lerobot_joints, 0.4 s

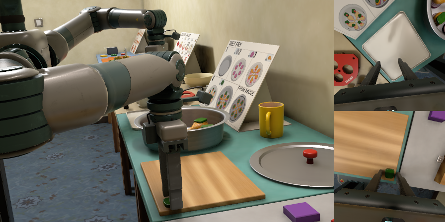R joints 113 85 -113 137 -88 89 48, 375 -426 29, 0 0 -100, 4 -100 0, 52. L joints 121 61 -114 119 -76 86 24, 500 346 113, 0 0 -100, -51 -86 0, 64. Torso joints 563. Base. Camera 244 -1159 391, 17 96 -24, 98 -20 -7
{"right_j1.pos": 113.4, "right_j2.pos": 85.5, "right_j3.pos": -112.6, "right_j4.pos": 136.5, "right_j5.pos": -88.5, "right_j6.pos": 89.3, "right_j7.pos": 48.5, "right_grip.pos": 40, "left_j1.pos": 121.4, "left_j2.pos": 61.3, "left_j3.pos": -114.4, "left_j4.pos": 119.3, "left_j5.pos": -75.7, "left_j6.pos": 86.1, "left_j7.pos": 23.9, "left_grip.pos": 50, "t1.pos": 563.2, "forward.pos": 0.0, "left.pos": 0.0, "turn_left.pos": 0.0}

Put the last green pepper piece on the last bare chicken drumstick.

{"right_j1.pos": 112.9, "right_j2.pos": 85.6, "right_j3.pos": -112.8, "right_j4.pos": 136.6, "right_j5.pos": -89.1, "right_j6.pos": 88.8, "right_j7.pos": 48.4, "right_grip.pos": 40, "left_j1.pos": 121.4, "left_j2.pos": 61.3, "left_j3.pos": -114.4, "left_j4.pos": 119.3, "left_j5.pos": -75.7, "left_j6.pos": 86.1, "left_j7.pos": 23.9, "left_grip.pos": 50, "t1.pos": 563.3, "forward.pos": 0.0, "left.pos": 0.0, "turn_left.pos": 0.0}
